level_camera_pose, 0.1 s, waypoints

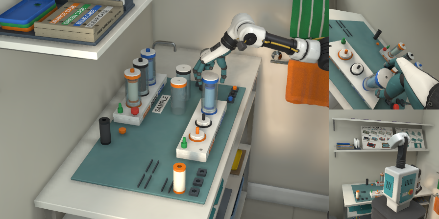R 155 898 1705, 1 100 1, -100 1 -3, 61, tips 15 9 125, 24 85 126, 7 85 126, -10 40 66, -21 39 60. Base. Camera 1889, 0 51 86, 100 1 0
R539725676501600501400501497061t500500500i500500500m500500500r500500500l500500500 B500500500

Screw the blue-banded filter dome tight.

R539724677500600501420501441062i500501500
